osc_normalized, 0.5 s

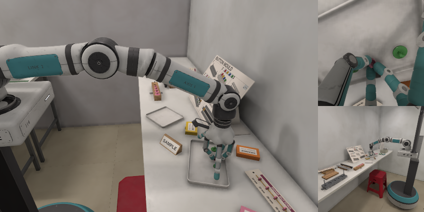R 795 -67 822, 0 0 -100, 100 -7 0, 8, tips 0 -12 147, 110 -36 131, 7 10 146, -7 9 147, -111 -36 131. Base. Camera 486 -620 1366, 13 87 -48, 99 -15 0

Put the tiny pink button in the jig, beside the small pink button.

[-0.004, 0.004, 0.036, 0.000, 0.000, 0.000, 0.94, 0.000, 0.000, 0.000, 0.000, 0.000, 0.000, 0.000, 0.000, 0.000, 0.000, 0.000, 0.000, 0.000, 0.000, 0.000, 0.000, 0.000, 0.000]
